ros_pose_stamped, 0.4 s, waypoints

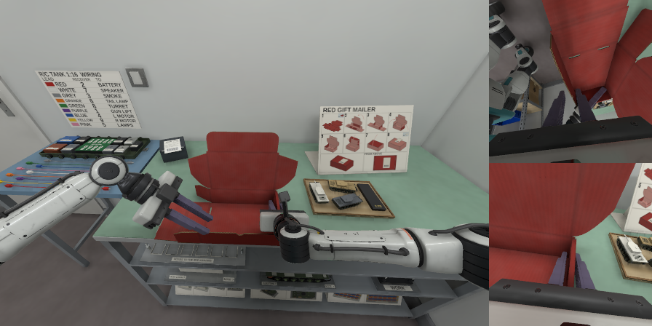R 565 -89 30, 84 2 -54, 2 -100 -1, 20. L 427 122 106, 0 -69 -73, 99 -9 9, 27. Base. Head 2 38. Camera 154 4 532, 79 3 -61, 4 -100 0
right_pose: {position: {x: 0.5652, y: -0.0892, z: 0.0296}, orientation: {x: -0.878, y: -0.004, z: -0.479, w: 0.010}}
right_gripper: {position: 0.0197}
left_pose: {position: {x: 0.4272, y: 0.1222, z: 0.1058}, orientation: {x: 0.697, y: 0.614, z: -0.242, w: 0.279}}
left_gripper: {position: 0.0273}
base: {forward: 0.0000, left: 0.0000, turn_left: 0.000}
head: {pan: 0.042, tilt: 0.659}

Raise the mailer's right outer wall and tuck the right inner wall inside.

right_pose: {position: {x: 0.5605, y: -0.0924, z: 0.0215}, orientation: {x: -0.880, y: 0.004, z: -0.475, w: 0.003}}
right_gripper: {position: 0.0167}
left_pose: {position: {x: 0.4146, y: 0.1597, z: 0.1073}, orientation: {x: 0.864, y: 0.412, z: -0.097, w: 0.273}}
left_gripper: {position: 0.0225}
